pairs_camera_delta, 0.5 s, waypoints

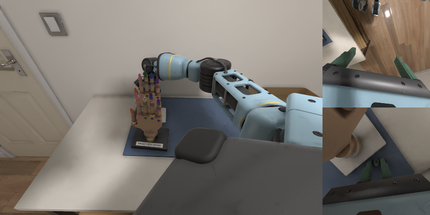R -70 -24 733, -10 87 48, -88 -30 36, 24. L -262 159 0, 0 76 65, -61 51 -61, 110. Base. Head -52 40. Camera 488, 0 -76 -64

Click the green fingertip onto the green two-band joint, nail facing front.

R: position x=+0 y=+6 z=+5 rotation rx=+0.1 ry=-0.1 rz=+0.0 grip=-24 | L: position x=+0 y=+0 z=-1 rotation rx=-0.1 ry=+0.0 rz=+0.0 | base forward=+0 left=+0 turn_left=+0.0
